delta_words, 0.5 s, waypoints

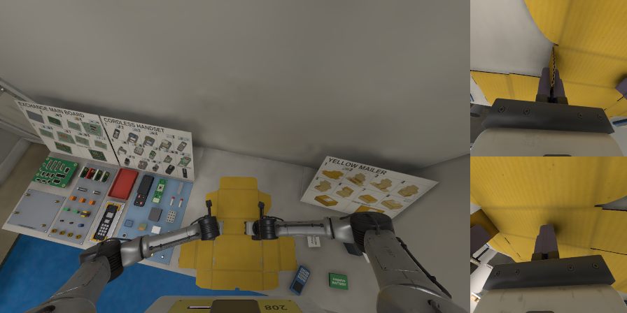R 64 898 -13, -38 93 1, 93 38 -1, 0. L -98 879 -11, 0 100 0, 100 0 -2, 2. Base. Head 0 69. Camera 920, 0 93 36, 100 0 0

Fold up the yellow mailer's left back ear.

R left 1 down 10 L right 25 up 18 tipnear 1 tipright 13 open 38 B500500500 E501500
